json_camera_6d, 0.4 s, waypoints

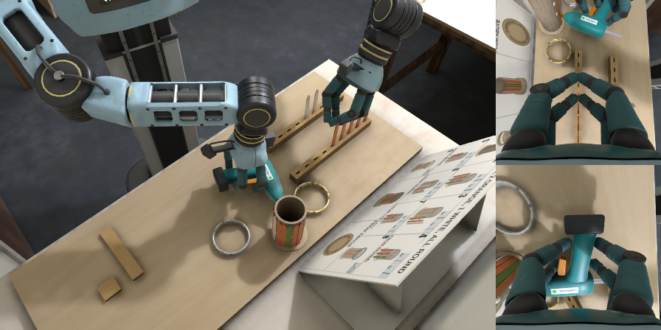R -13 22 850, -12 57 81, -35 -79 50, 29, tips 19 -17 131, 19 28 131, -19 25 131, -19 -36 131. L 182 -98 830, -39 78 49, -65 -61 46, 0, tips 19 6 131, 19 -7 131, -19 -7 131, -19 8 131. Base. Camera 777, -3 -57 -82
{"right": {"position": [-0.013, 0.022, 0.850], "rotation": [-0.930, 0.225, -0.292, -0.349, -0.790, 0.504], "gripper": 0.029, "thumb": [0.019, -0.017, 0.131], "index": [0.019, 0.028, 0.131], "middle": [-0.019, 0.025, 0.131], "ring": [-0.019, -0.036, 0.131]}, "left": {"position": [0.182, -0.098, 0.830], "rotation": [-0.654, 0.142, -0.743, -0.650, -0.608, 0.456], "gripper": 0.000, "thumb": [0.019, 0.006, 0.131], "index": [0.019, -0.007, 0.131], "middle": [-0.019, -0.007, 0.131], "ring": [-0.019, 0.008, 0.131]}, "base": [0.000, 0.000, 0.000]}

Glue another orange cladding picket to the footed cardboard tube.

{"right": {"position": [-0.016, 0.017, 0.853], "rotation": [-0.930, 0.225, -0.291, -0.349, -0.790, 0.505], "gripper": 0.014, "thumb": [0.019, -0.011, 0.129], "index": [0.020, 0.021, 0.129], "middle": [-0.018, 0.017, 0.130], "ring": [-0.018, -0.030, 0.131]}, "left": {"position": [0.140, -0.055, 0.786], "rotation": [-0.804, -0.067, -0.590, -0.439, -0.602, 0.667], "gripper": 0.000, "thumb": [0.019, 0.003, 0.130], "index": [0.019, -0.002, 0.129], "middle": [-0.019, -0.004, 0.129], "ring": [-0.019, 0.004, 0.129]}, "base": [0.000, 0.000, 0.000]}
